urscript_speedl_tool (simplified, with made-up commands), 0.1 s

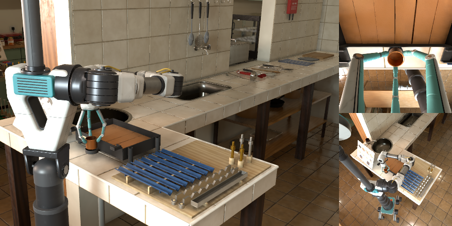R -334 652 1610, 0 100 0, 31 0 -95, 46, tips 0 -28 198, 25 15 199, -27 16 199. Base. Camera 743, 1 31 95, 100 -2 0

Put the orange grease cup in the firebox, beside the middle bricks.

speedl(in_tool([0.003, -0.003, 0.016, 0.00, 0.00, 0.00]), a=5)
rq_move(210)
set_thumb([0.000, 0.000, 0.000])
set_index([0.000, 0.000, 0.000])
set_middle([0.000, 0.000, 0.000])
set_base([0.000, 0.000, 0.00])
